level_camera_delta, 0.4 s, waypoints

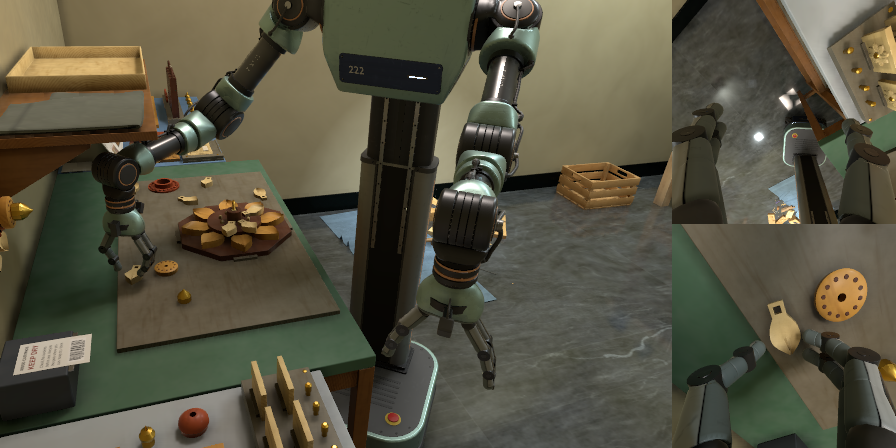R -435 671 1018, 0 100 0, 100 0 -10, 41, tips 0 -30 145, 12 28 146, -12 28 146. L 179 529 588, 0 100 0, -94 0 33, 126, tips 0 75 145, 12 -74 147, -12 -74 147. Base. Camera 720, 2 47 88, 100 -5 0

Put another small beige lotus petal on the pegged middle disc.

R501520499501500501507t500497500i500504500m500504500 L500500500 B500500500
